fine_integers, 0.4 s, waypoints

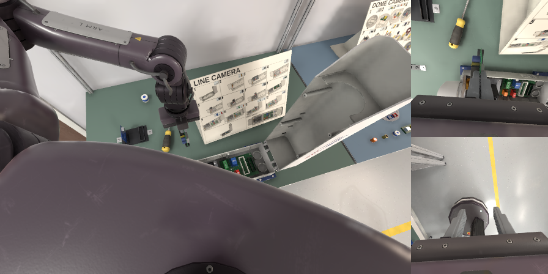R 109 -539 1054, -1 0 -100, -87 -50 0, 50. L 342 186 1059, 0 0 -100, 59 -81 0, 1. Base. Head 20 66. Camera 109 19 1608, 38 14 -91, 34 -94 0
10930,-53945,105392,27195,-15668,-66,5030,34168,18632,105921,-29875,-9677,-44,91,0,0,0,3488,11507

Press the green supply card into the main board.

10938,-54025,105344,27196,-15669,-71,5030,34591,2261,105948,-29900,-9692,-39,0,-1,4,2,3480,11506
